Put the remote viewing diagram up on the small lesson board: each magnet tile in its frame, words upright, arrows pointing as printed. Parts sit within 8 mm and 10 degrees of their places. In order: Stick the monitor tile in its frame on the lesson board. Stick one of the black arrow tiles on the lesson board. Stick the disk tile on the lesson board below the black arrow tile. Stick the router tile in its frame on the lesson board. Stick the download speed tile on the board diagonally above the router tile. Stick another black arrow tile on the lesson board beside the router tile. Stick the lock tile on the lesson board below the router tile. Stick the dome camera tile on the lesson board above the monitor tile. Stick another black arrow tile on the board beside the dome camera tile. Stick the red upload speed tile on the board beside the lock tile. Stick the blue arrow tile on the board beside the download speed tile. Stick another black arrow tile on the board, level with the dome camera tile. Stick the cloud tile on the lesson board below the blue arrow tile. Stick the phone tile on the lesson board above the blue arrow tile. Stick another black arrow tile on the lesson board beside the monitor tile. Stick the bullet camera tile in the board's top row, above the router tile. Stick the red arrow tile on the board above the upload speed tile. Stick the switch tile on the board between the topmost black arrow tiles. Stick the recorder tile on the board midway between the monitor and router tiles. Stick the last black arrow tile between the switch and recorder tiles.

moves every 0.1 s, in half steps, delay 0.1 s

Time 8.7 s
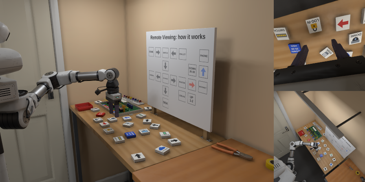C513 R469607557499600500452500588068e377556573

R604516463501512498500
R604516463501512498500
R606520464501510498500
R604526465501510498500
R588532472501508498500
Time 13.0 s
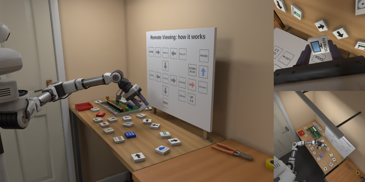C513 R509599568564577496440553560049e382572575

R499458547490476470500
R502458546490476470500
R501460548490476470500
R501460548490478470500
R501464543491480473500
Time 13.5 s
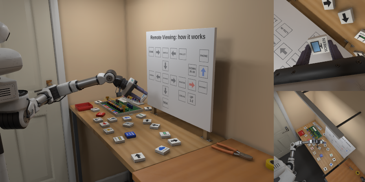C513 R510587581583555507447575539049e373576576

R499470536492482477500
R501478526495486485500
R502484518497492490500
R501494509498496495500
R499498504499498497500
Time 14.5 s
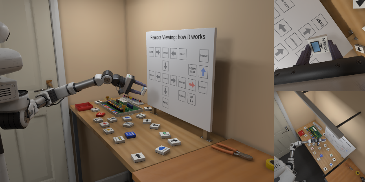C513 R510579590590539517457587526049e370581577

R503472531493484480500
R501466541492480476500
R502464546491480473500
R503464548491478473500
R505464549493478474500
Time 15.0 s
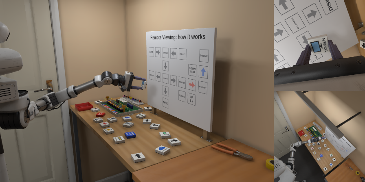C513 R510572599593524528471594515049e371587576

R505466547493478474500
R509468549491478473500
R512472547491480473500
R515480538493482478500
R515486527494486483500
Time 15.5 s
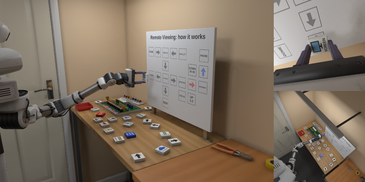C513 R513563611589505544492600504049e379598574

R509492514497492490500
hold
hold
R501500498500500500500
hold
R502500501500500500510
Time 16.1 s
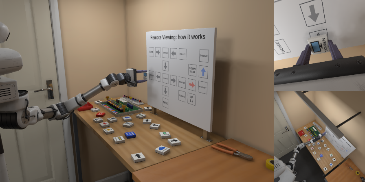C513 R515561615587500550500600501049e385602572

R516496508499500502509
R532492517
R533494515
R523500513
R512500509
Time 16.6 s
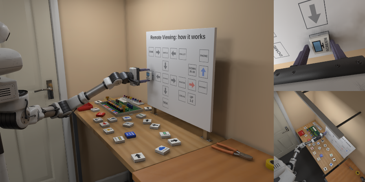C513 R520561617586501550499600501058e389599572

R507500505
R506500502
R506500502
R504504501
R500508500
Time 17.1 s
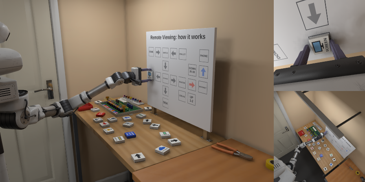C513 R522561619586501550499600501058e391598571

R500508500
hold
hold
hold
R483498489495500509510
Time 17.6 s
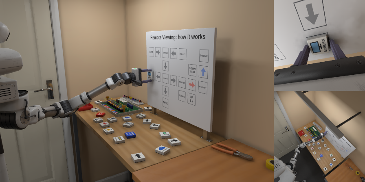C513 R523562619586501550499600501058e391598571

R462498477489500517500
R439498457486500525500
R431506441482500530500
R425510433481500533500
R424510430480500535500
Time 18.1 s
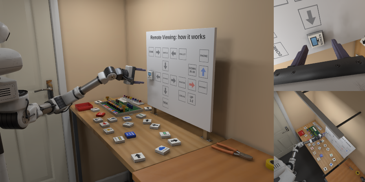C513 R511562611585519550483598491068e382593574

R425508428478500534500
R425508428479500533500
R423508427481500533500
R421506427480500535500
R424506426478500534500
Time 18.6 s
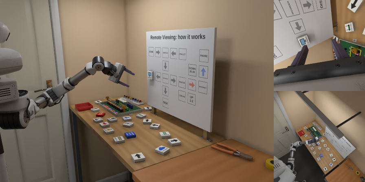C513 R489564591572554543453584473068e371581577

R424506426479500533500
R422506425479500533500
R421506427478500534500
R422506425480500535500e476434491
R422506425480500535500e455410483
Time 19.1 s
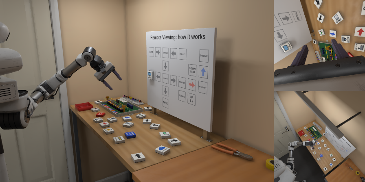C513 R468566571552580530431560460068e366570576

R421506422479498533500e448400474
R420508424479498533500e462426477
R422510425478500534500e470440478
R422512425478500534500e473446477
R423516423479498533500e479462481
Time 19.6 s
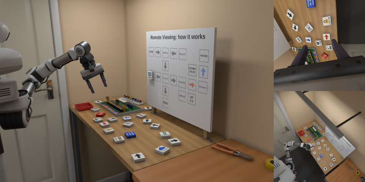C513 R447568552525596515417529452068e355550571

R426520426479498533500
R441526443480500529500
R461530461485500522500
R480520479491500512500
hold
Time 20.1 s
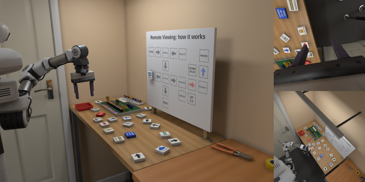C513 R432575537501600501414501449068e352545569

hold
hold
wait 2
B506502500
B517506500
B531511500
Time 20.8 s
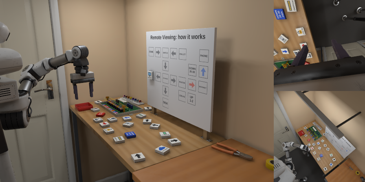C513 R431574537500600500414500449068e352545569

R502504505 B542515500
B551517501
B557519501
B561521500
B562522500
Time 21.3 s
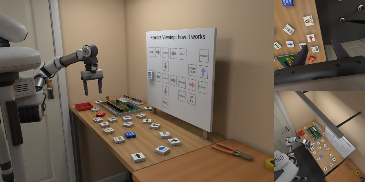C513 R440575556500600500414500449068e362545591

B560521500
B555519501
B547516501
B538513500
B527509500
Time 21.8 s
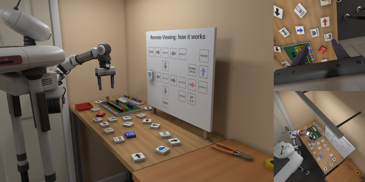C513 R454575589500600500414500448068e375545620

B515505500
hold
hold
hold
hold
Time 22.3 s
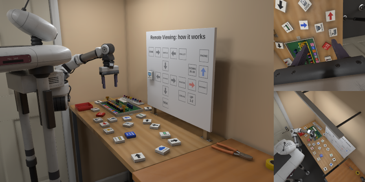C513 R457575596500600500414500448068e378545628

hold
hold
hold
R500504500
R500512500e500512500
R500526500e500526500
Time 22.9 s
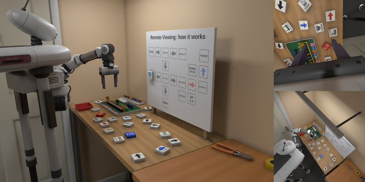C513 R457575596500600500414500448068e378545628

R500540500e500538500
R500550500e499546502
R500550500e499546502
R500542500e500542500
R500540500e500540500
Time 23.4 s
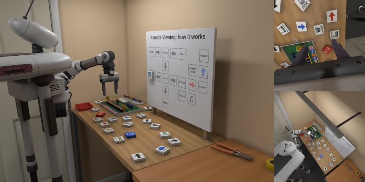C513 R457587596500600500414500448068e378555628

R500540500e500540500
R500538500e500540500
R500538500e500540500
R500540500e500540500
R500540500e500540500
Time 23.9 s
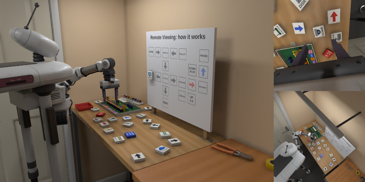C513 R457597596500600500414500448068e378566628

R500540500e500540500
R500538500e500538500
R500536500e500538500
R500534500e501538498
R500528500e501534496
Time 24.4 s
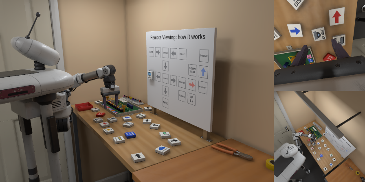C513 R457607596500600500414500448068e378576628

R500516500e501522498
hold
hold
hold
hold
R503502499500502500500
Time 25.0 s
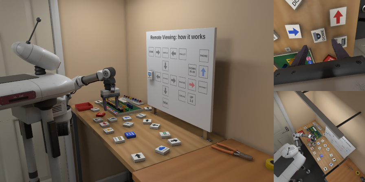C513 R457610596500600500414500448068e378581628

R519500490498508499500
R541496482496516500500
R567496470496526500500
R584496460496532499500
R592498456494534498500
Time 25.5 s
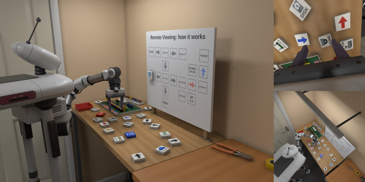C513 R468610591500600497408499461068e388581628

R593500454494534500500
R595502455494534500500
R595502455494536498500
R594504457494536498500
R592506456494534498500
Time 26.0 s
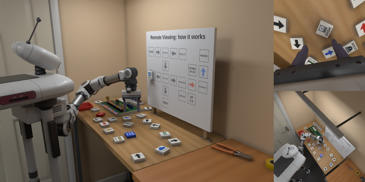C513 R493610579498600492400498493068e416581625

R592510456494534498500
R592516456493534497500
R591522458492534499500
R585528462494534500500
R565536471496528499500
